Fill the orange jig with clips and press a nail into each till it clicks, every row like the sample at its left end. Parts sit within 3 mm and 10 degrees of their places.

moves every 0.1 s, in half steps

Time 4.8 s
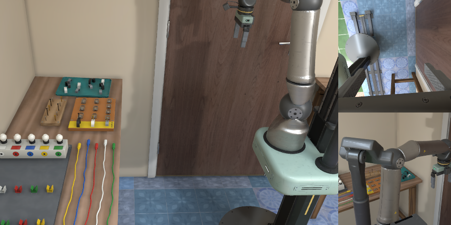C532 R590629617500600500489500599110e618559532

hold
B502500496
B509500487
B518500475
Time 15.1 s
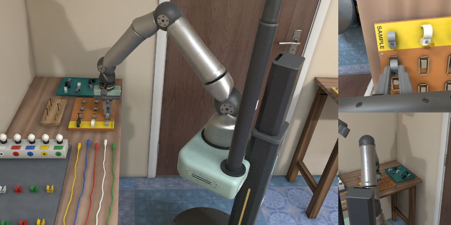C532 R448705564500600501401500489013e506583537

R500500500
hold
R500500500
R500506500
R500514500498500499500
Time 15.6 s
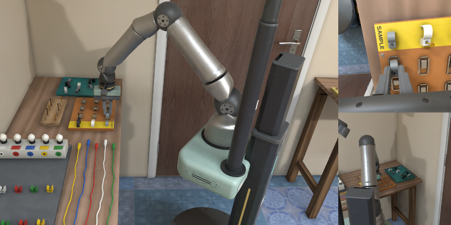C532 R448706564500600501401500489013e506583537

R500516500
R500514500
R500510500
hold
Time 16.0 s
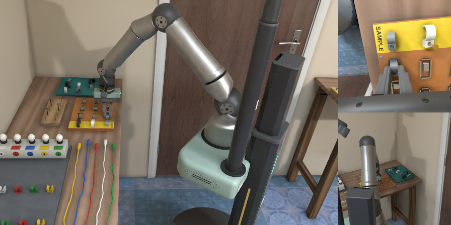C532 R448708564500600500401500489013e504584538

hold
R500502500500500500510
R499500502
hold
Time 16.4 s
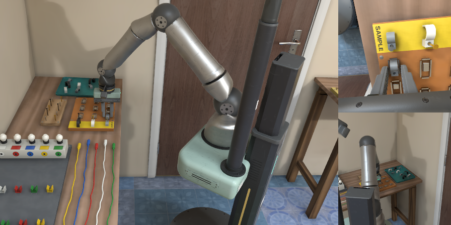C532 R448708564500600500401500489023e504585538

R499496502500498500504
R495478511502498501500
R489460527503496502500
R475470555505490503500e502502511
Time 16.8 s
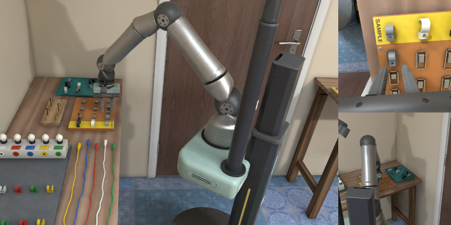C532 R446703569499600502401499486027e506583538

R458488583508486506500
R454500597511484505500
R454500597513484506500
R453500594513484506500
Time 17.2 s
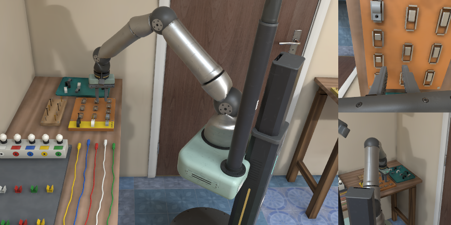C532 R436702589495599509404497474027e502590546

R454500597511484505500
R454500597511484505500
R454500597514484505500
R453500594514484505500e478556536
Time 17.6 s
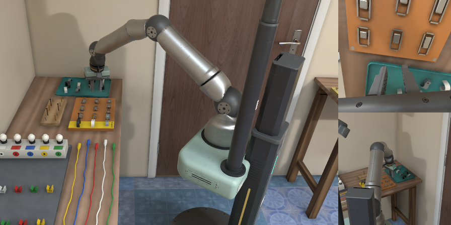C532 R425702611490598517408497462027e498600556

R452500596512484503500e479564539
R454502597512484503500e482572544
R457504592514484505500
R466514571511488502500
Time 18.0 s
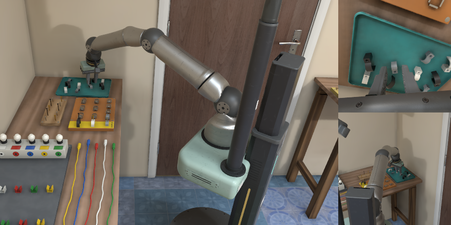C532 R416703631486596525413500451027e494616565

R477522545506492502500
R487518523503496502500
hold
hold
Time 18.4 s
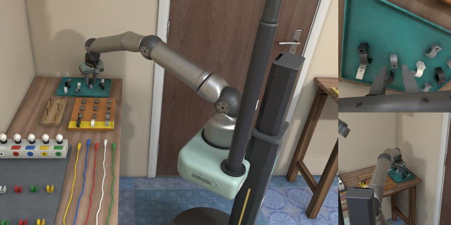C532 R413706636484595526414500448027e493625569

hold
R500510500502502501500
R499520502502504501500
R498524503500504500500
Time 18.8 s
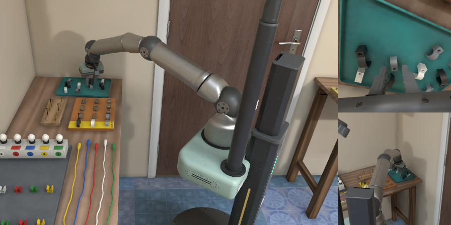C532 R413709636484595527413500450027e492626569

R498520503
R499510502
hold
hold
R500500500500500500480
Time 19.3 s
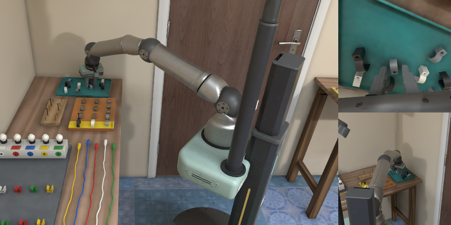C532 R413711636485595527413500450027e492628569

hold
hold
hold
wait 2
R508484484500504500500
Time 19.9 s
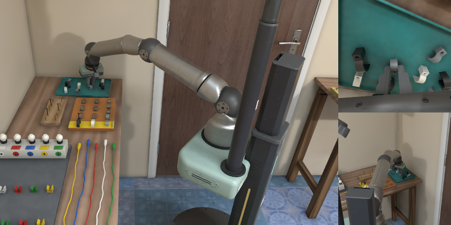C532 R413711636485595527413500450013e492628569

R518468466500506500500
R533470440500510500500
R546486418498516499500
R552490405498518499500
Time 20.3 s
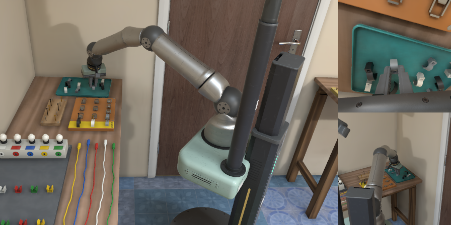C532 R420705624486595528409499458013e494610560

R554490406499520497500
R554492406499520497500e509436422
R552492405498518499500e512442421
R551492407500518500500
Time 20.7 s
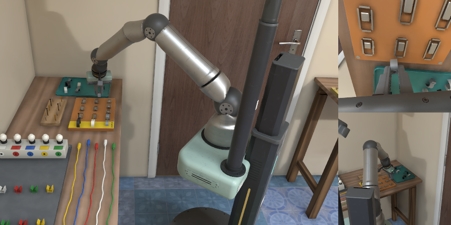C532 R432703603491595529404499471013e497594543

R551492407501518498500
R552492405501518498500
R549496410501518498500
R537508431498514499500
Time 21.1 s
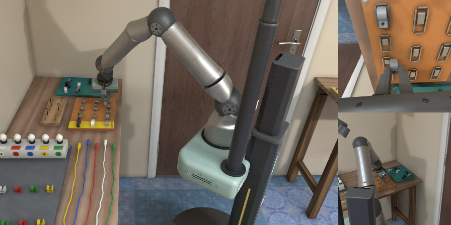C532 R443702582495595531401499485013e502585527

R526520455498508499500
R513514480
R503504492
hold
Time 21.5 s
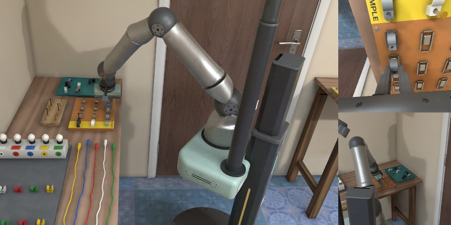C532 R446704576496595531401500488013e502584523

hold
R499508502
R499516502
R499518502500502500500
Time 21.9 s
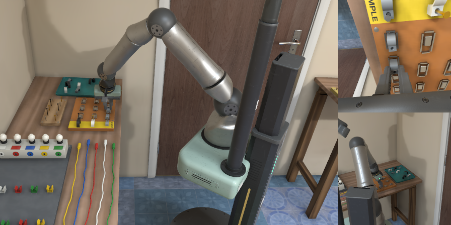C532 R446706576496595531401500488013e501585523

R500514500
R500510500
hold
hold
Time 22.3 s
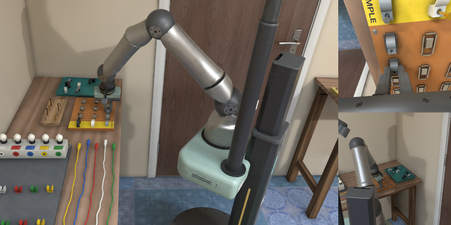C532 R446708576496595531401500489013e500586523

R499504502500500500510
R499502502
hold
R499494502500500500509
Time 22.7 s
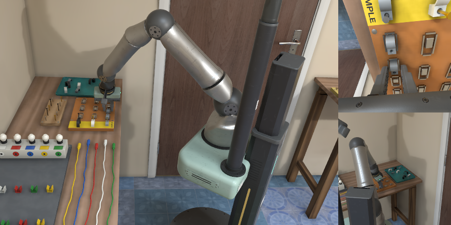C532 R446708576497595531401500489032e500586524

R494474506503500499500
R487456513
R463464533507500500500e491508499
R438484559512502501500e466538504
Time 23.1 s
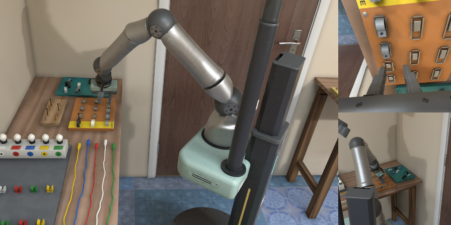C532 R440701582497594535401500489032e500586523

R426500566513504502500
R426504570513504502500
R424506569514502500500
R424506569516502501500
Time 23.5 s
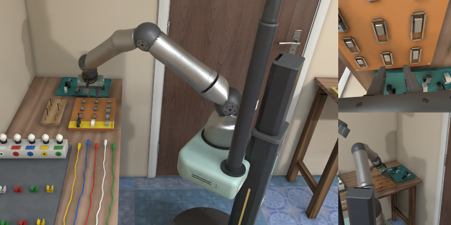C532 R423702597498590544400501492032e490599528

R426506570515502503500
R426506570513502502500
R424508569513502502500
R428508567515502503500
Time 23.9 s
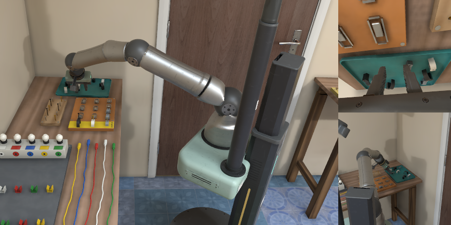C532 R407703613498585553400501494032e481618536

R444512554512502503500
R461516536508502503500
R480510518
R494504506
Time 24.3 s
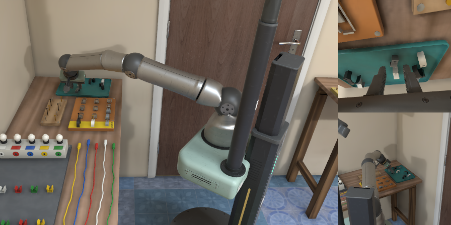C532 R400705620498582557400500496032e479635544

hold
hold
R501512503
R501522506500502500500
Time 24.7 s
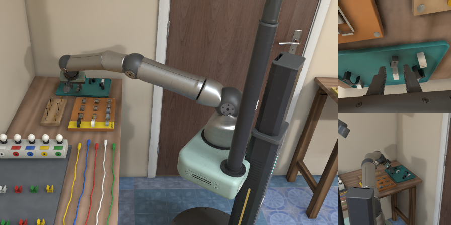C532 R400707620497582557400500496032e479635544

R501524506
R499520504
hold
hold
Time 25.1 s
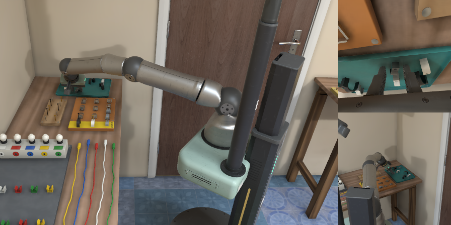C532 R400710621498582557400500497032e478639546

hold
R498500499500500500475
hold
hold
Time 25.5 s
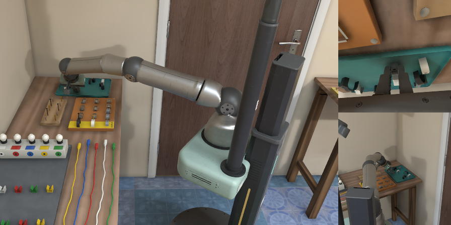C532 R400710621498582557400500497012e478639546

hold
hold
hold
R508482496497510505500
R514464490489520512500
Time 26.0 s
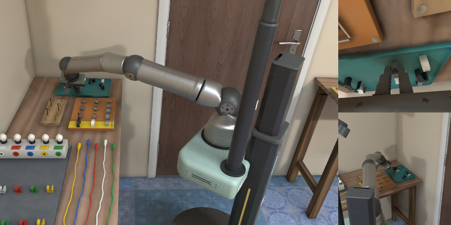C532 R401708620498583556400497502012e478638545

R523464484481536521500e509450494
R531484480475552526500
R534492475474560528500
R536494476472562527500
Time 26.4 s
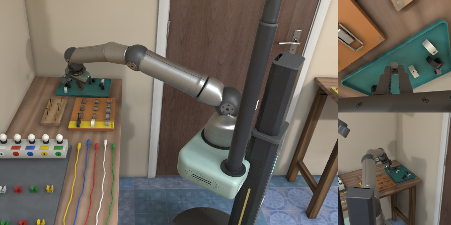C532 R407704615500592540411481542012e481627545

R536496476473562523500
R534498475473564518500
R532498474473566515500
R536498476474566514500
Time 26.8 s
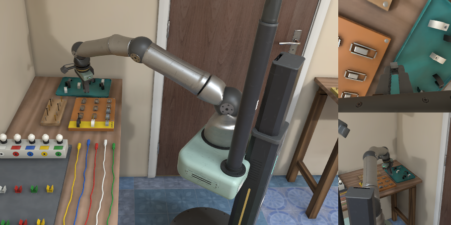C532 R415703610501598520446484582012e484619547

R535496478474566509500
R534496475474566506500
R533498476474566502500
R536498476475566498500e509490508
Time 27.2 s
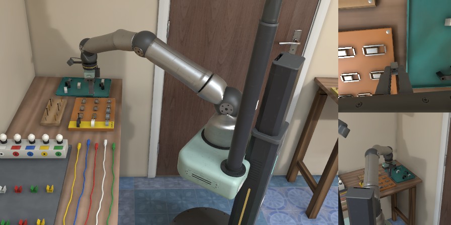C532 R423702604502600500494500600012e487614550

R534498475475568495500e507492507
R534496475476568493500e508492510
R535496478476566489500e508494513
R536498476476564486500e507496514
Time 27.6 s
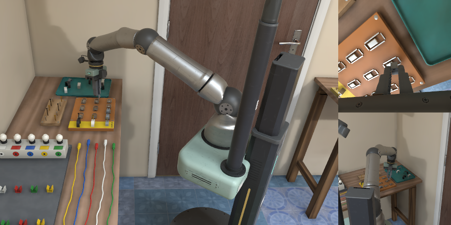C532 R430702599504598480545516588012e489612551

R534498475476564482500e505498513
R534498475476564479500e504502512
R534498475476564474500
R536498476476562472500
